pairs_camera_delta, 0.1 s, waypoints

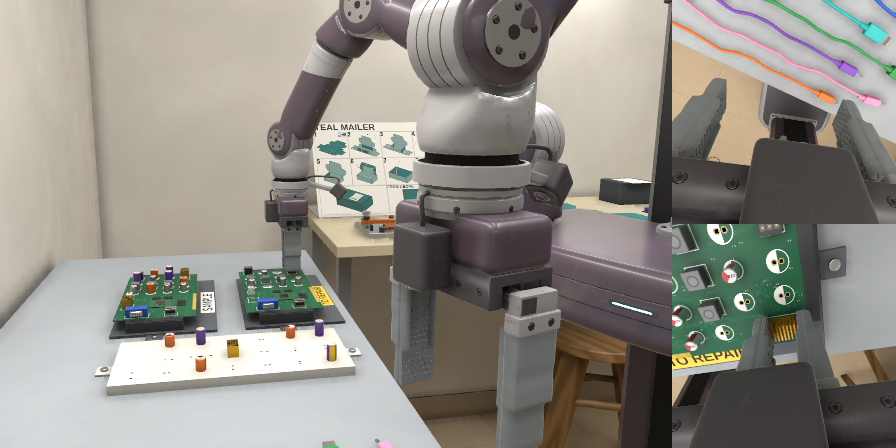R -81 70 1158, 0 98 19, -21 -19 96, 23. L 82 110 414, 0 98 19, -48 -17 86, 94. Base. Camera 319, 0 -98 -19

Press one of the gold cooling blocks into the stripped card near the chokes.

R: position x=+0 y=+9 z=+2 rotation rx=-0.2 ry=+0.5 rz=+0.1 grip=-23 | L: position x=+0 y=+0 z=+0 rotation rx=+0.0 ry=+0.0 rz=+0.1 | base forward=+0 left=+0 turn_left=+0.0
